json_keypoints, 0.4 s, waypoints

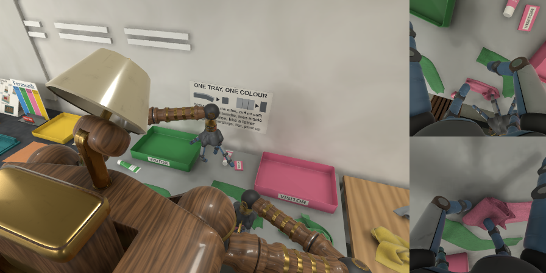R 476 -271 826, 17 17 -97, 66 71 24, 46, tips 0 -33 179, 146 0 158, 0 33 179, -146 0 157. L 708 -44 1028, 0 0 -100, 94 -34 0, 62, tips 0 41 179, 146 0 158, 0 -41 179, -145 0 158. Base. Camera -244 -368 1908, 75 28 -60, 35 -94 -1
{"right": {"points": [455.0, -292.1, 942.5, 453.6, -294.7, 818.1, 497.4, -248.1, 834.1], "thumb": [0.0, -32.8, 178.7], "index": [145.6, -0.1, 158.0], "middle": [0.4, 32.7, 179.2], "ring": [-146.2, 0.0, 157.4]}, "left": {"points": [708.7, -44.5, 1148.5, 747.0, -58.4, 1028.4, 670.0, -30.3, 1028.6], "thumb": [0.0, 41.0, 178.7], "index": [145.8, 0.2, 157.7], "middle": [0.0, -40.6, 178.9], "ring": [-145.5, 0.0, 158.1]}, "base": [0.0, 0.0, 0.000]}

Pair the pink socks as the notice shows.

{"right": {"points": [457.1, -291.6, 941.0, 458.5, -290.2, 817.8, 495.4, -250.2, 831.4], "thumb": [0.0, -28.5, 178.6], "index": [146.3, -0.1, 157.6], "middle": [0.3, 27.5, 178.9], "ring": [-146.2, 0.0, 157.5]}, "left": {"points": [708.4, -43.5, 1148.4, 747.3, -57.6, 1028.5, 670.1, -29.7, 1028.3], "thumb": [0.0, 41.1, 178.7], "index": [146.1, 0.3, 157.4], "middle": [0.0, -40.8, 178.9], "ring": [-146.4, 0.0, 157.5]}, "base": [0.3, -0.2, 0.000]}
